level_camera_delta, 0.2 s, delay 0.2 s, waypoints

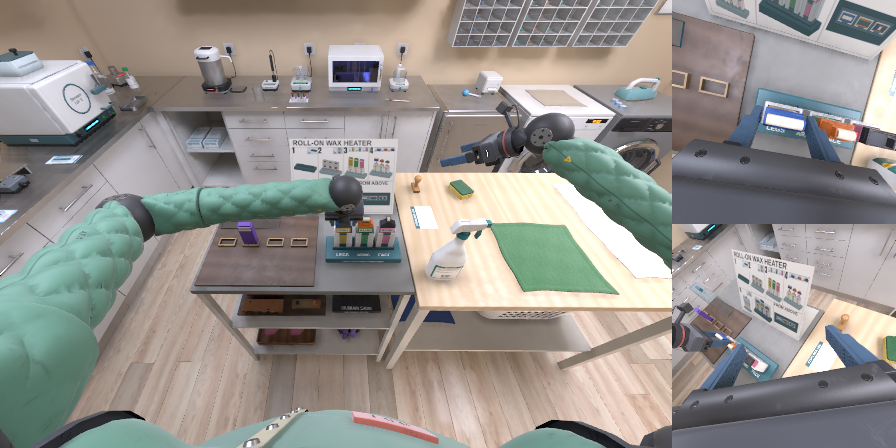R 343 410 633, -58 60 55, 72 6 69, 110. L 22 614 559, 0 93 37, 100 0 0, 59. Base. Camera 1672, 0 74 67, 100 0 0

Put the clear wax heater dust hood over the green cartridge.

R500501500500500500500 L499484501500501500502 B500500500
